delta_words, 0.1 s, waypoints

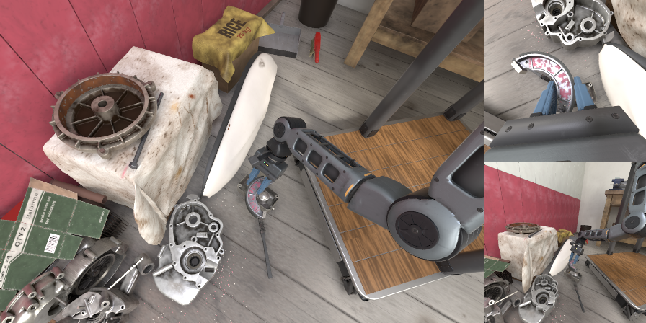R 85 713 306, -32 89 -34, -72 1 69, 35. Camera 907, 5 88 48, 100 -6 0

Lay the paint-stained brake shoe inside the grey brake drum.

R right 23 up 69 away 73 tipaway 0 close 35
